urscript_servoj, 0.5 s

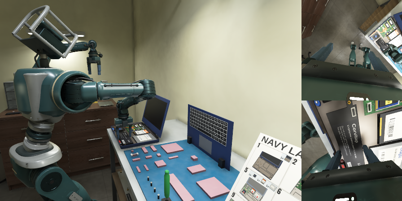R joints 90 35 -116 110 -100 65 17, 397 -134 22, 1 0 -100, 86 -50 0, 67. L joints 142 37 -124 81 -52 98 -146, 472 249 406, 0 0 -100, 0 -100 0, 110. Torso joints 410. Base. Camera -335 -930 490, 77 60 -21, 62 -79 -1
servoj([1.5765, 0.6195, -2.0297, 1.9197, -1.7399, 1.1366, 0.2960]) # right
rq_move(99) # right
servoj([2.4699, 0.6478, -2.1642, 1.4121, -0.9075, 1.7127, -2.5421]) # left
rq_move(0) # left
set_torso([0.410])
set_base([0.000, 0.000, 0.0000])

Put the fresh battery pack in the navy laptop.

servoj([1.5738, 0.6073, -2.0258, 1.9173, -1.7411, 1.1395, 0.3057]) # right
servoj([2.4702, 0.6486, -2.1643, 1.4126, -0.9076, 1.7127, -2.5422]) # left
set_base([0.000, 0.000, 0.0001])
